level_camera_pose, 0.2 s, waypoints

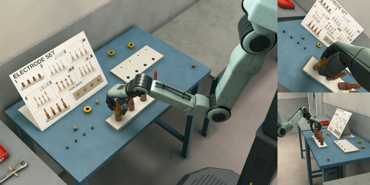R -91 1312 1099, 1 100 1, -78 0 62, 34, tips 19 29 149, 30 82 150, 8 81 150, -14 49 69. Base. Camera 1402, 0 74 68, 100 0 0
R477828525501600501422500562034t500500500i500500500m500500500r500500500 B500500500

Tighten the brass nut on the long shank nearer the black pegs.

R477828525500600500407500536041t500496500i500504500m500504500r500499506
